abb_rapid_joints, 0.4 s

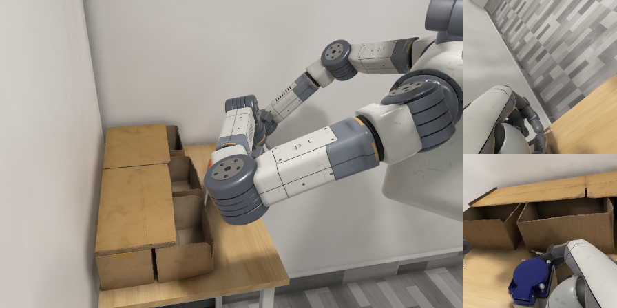R joints 78 18 -132 59 -160 -41 -65, 445 34 25, -49 57 -66, 73 68 3, 56, tips 14 11 124, 24 81 125, 6 81 125, -11 43 55, -22 42 51. L joints 60 40 -73 109 83 -79 -75, 369 71 78, 34 8 -94, 66 69 30, 0, tips 18 -37 106, 19 -52 108, 6 -44 68, -10 -41 61, -21 -40 55. Torso joints 541. Camera -1 770 620, 46 -74 -49, -84 -54 2
T_ROB_R: MoveAbsJ [77.7,18.2,-132.2,58.5,-159.8,-40.6,-64.6], vmax, fine, tool0;
T_ROB_R: g_MoveTo 55.7;
T_ROB_R: Set_thumb [14.5,10.6,124.0];
T_ROB_R: Set_index [24.3,81.5,125.3];
T_ROB_R: Set_middle [5.6,81.2,125.1];
T_ROB_R: Set_ring [-10.6,43.5,55.4];
T_ROB_R: Set_little [-22.0,42.0,51.0];
T_ROB_L: MoveAbsJ [59.8,39.8,-72.6,108.6,83.1,-78.9,-75.5], vmax, fine, tool0;
T_ROB_L: g_MoveTo 0.0;
T_ROB_L: Set_thumb [17.6,-37.2,106.5];
T_ROB_L: Set_index [19.0,-52.5,108.1];
T_ROB_L: Set_middle [6.4,-44.1,67.9];
T_ROB_L: Set_ring [-9.7,-41.3,61.0];
T_ROB_L: Set_little [-21.5,-40.3,55.4];
Set_torso [541.0];

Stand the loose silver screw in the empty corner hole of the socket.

T_ROB_R: g_MoveTo 41.1;
T_ROB_R: Set_thumb [16.5,22.6,124.0];
T_ROB_R: Set_index [23.3,75.5,125.3];
T_ROB_R: Set_middle [5.3,75.1,124.1];
T_ROB_R: Set_ring [-10.2,42.8,55.8];
T_ROB_R: Set_little [-21.7,42.0,51.0];
T_ROB_L: MoveAbsJ [45.9,53.2,-67.8,123.8,62.3,-49.2,-71.1], vmax, fine, tool0;
T_ROB_L: Set_thumb [17.7,-39.9,105.3];
T_ROB_L: Set_index [18.9,-50.3,106.8];
T_ROB_L: Set_middle [6.4,-44.2,67.8];
T_ROB_L: Set_ring [-9.7,-41.1,61.2];
T_ROB_L: Set_little [-21.0,-39.5,56.0];
